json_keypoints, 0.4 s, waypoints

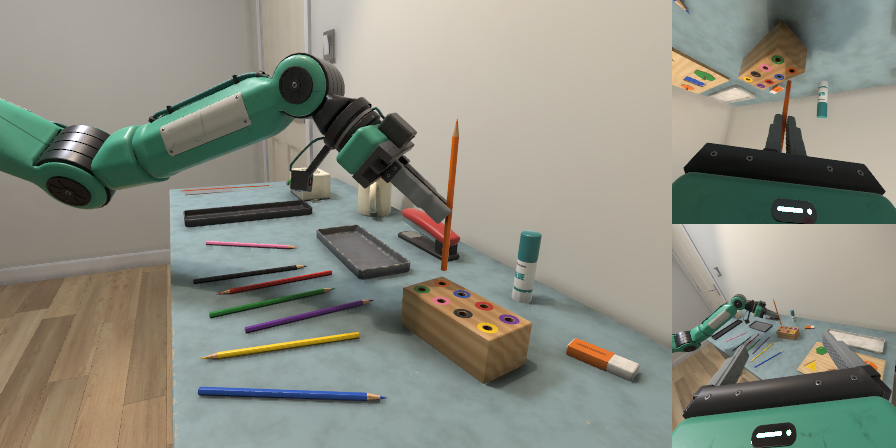R 507 -474 1104, 73 65 -22, 65 -76 -7, 110. L 828 -100 924, 57 -53 -63, 68 73 1, 7. Camera 552 -484 1050, 34 89 -30, 93 -36 0
{"right": {"points": [419.5, -551.7, 1130.3, 464.6, -424.7, 1108.8, 549.4, -522.8, 1099.7]}, "left": {"points": [759.2, -36.6, 999.5, 836.7, -89.9, 923.7, 818.4, -109.4, 923.5]}}

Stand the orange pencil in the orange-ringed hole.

{"right": {"points": [419.4, -551.6, 1130.4, 464.5, -424.6, 1108.9, 549.3, -522.8, 1099.7]}, "left": {"points": [759.5, -34.7, 989.8, 834.7, -90.5, 914.0, 821.0, -105.1, 913.9]}}
